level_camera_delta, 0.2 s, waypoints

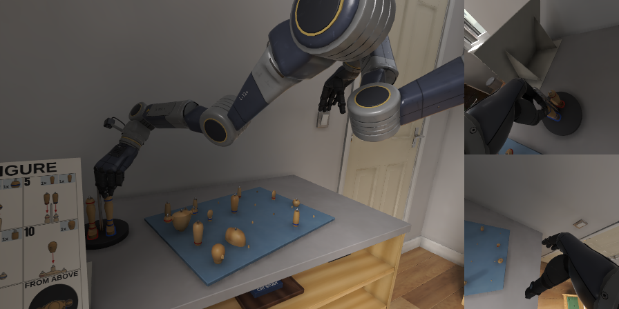R 326 25 834, 0 100 0, -19 0 98, 96, tips 15 -12 123, 21 106 124, 4 106 125, -13 107 122, -28 104 102. L -331 269 650, -14 99 4, 30 0 95, 0, tips 15 -39 124, 16 -55 125, 6 -43 66, -9 -40 58, -21 -40 53. Base. Camera 394, 1 22 97, 100 -4 0

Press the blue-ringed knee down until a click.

R497500501500500500500 L502501501500500498500t500501500i500499500m500500501r500500501l500500501 B500500500
